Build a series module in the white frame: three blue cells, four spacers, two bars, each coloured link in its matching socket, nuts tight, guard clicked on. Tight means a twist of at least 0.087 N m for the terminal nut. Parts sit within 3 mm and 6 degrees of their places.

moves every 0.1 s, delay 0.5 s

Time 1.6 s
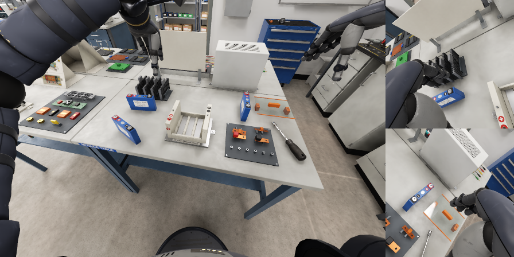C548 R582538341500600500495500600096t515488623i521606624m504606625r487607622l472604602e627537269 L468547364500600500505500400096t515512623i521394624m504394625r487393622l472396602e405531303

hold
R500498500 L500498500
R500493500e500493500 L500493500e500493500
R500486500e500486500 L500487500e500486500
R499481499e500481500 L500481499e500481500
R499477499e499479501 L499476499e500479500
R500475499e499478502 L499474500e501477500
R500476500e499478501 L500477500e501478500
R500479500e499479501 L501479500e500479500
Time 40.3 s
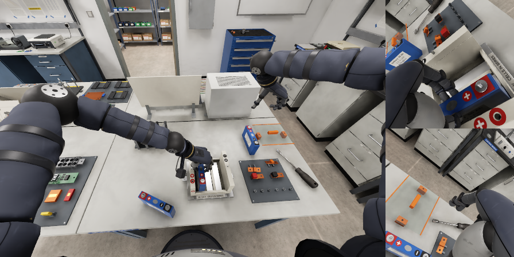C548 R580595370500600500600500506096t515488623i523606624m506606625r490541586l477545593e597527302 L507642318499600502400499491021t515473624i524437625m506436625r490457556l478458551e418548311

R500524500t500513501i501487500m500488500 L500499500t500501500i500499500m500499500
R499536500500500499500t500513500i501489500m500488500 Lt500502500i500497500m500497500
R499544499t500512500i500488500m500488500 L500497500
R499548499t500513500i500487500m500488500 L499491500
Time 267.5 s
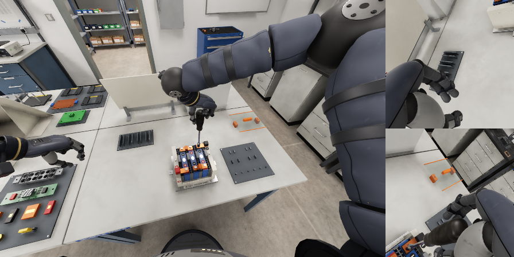C548 R504592348501600500571500570043t515517624i524576625m506576625r490540562l478540556e558514311 L392607310500600499447500415019t515470624i524436625m507436625r490460566l478461560e360558214

R501500501499457500500l501499501
R500500501500462501500
R500500502500465501500
R501500502499466500500
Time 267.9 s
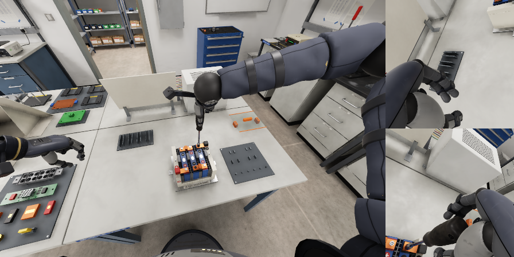C548 R504592347501600500493500600044t515517624i523576625m506576625r490540565l478540558e581517307 L392607310500600499447500415019t515470624i524436625m507436625r490460566l478461560e360558214

R501500501499465500500e510537506
R501501501500464501500
R502502501500463500500
R500500501500458500500
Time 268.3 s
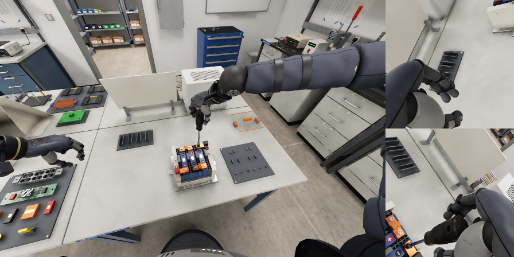C548 R504591347501600501433500574044t515517624i523576625m506576625r490540566l479539559e594523303 L392607310500600499447500415019t515470624i524436625m507436625r490460566l478461560e360558214

R499500500500454500500
R499500500500450499500e464514520
R499501500500446499500
R499500500500444500500e448505520
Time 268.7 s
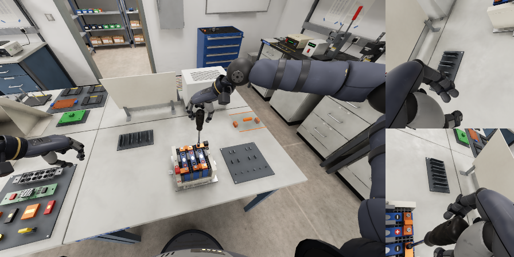C548 R504592348501600500404500530044t515517624i523576625m506576625r490540566l479539559e597536305 L392607310500600499447500415019t515470624i524436625m507436625r490460566l478461560e360558214

R500500500500445499500
R500500500500462499500
R500500499500485499500
hold
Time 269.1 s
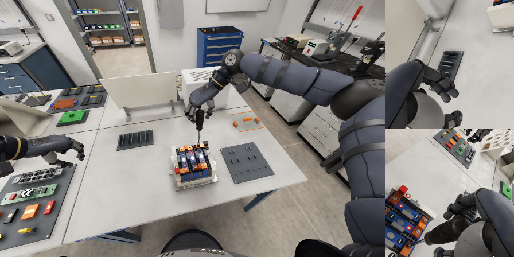C548 R504591348501600501407501463044t515517624i523576625m506576625r490540566l479539559e587545312 L392607310500600499447499415019t515470624i524436625m507436625r490460566l478461560e359558214

hold
hold
hold
hold
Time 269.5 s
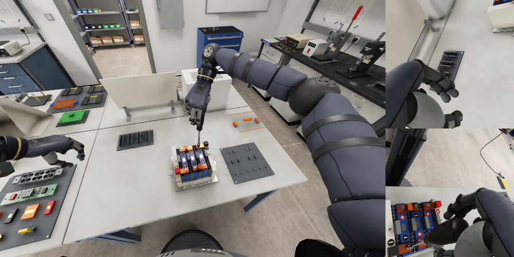C548 R504592348499600500457499410044t515517624i523576625m506576625r490540566l479539559e568548318 L392607310500600499447500415019t515470624i524436625m507436625r490460566l478461560e360558214

R498500501
hold
hold
Rt500503500i500498500m500498500
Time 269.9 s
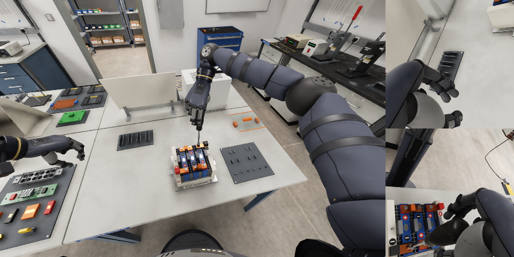C548 R504592348500600500459500409044t515517624i523576625m506576625r490540566l479539559e567547318 L392607310500600499447499415019t515470624i524436625m507436625r490460566l478461560e359558214

Rt500505500i500495500m500495500
Rt500505500
Rt500505500i500495500m500495500
Rt500504500i500495500m500495500
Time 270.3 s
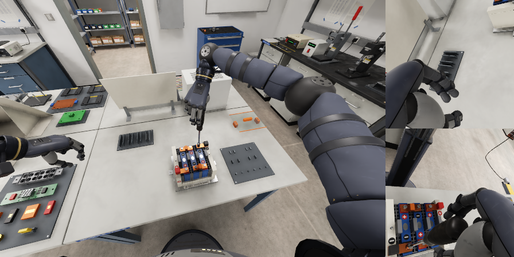C548 R504592348500600500459500409044t515517624i523576625m506576625r490540566l479539559e567547318 L392607310500600499447500415019t515470624i524436625m507436625r490460566l478461560e360558214

Rt500504500i500495500m500495500
Rt500505500i500495500m500495500
Rt500505500i500495500m500495500
Rt500503499i500499499m500499499
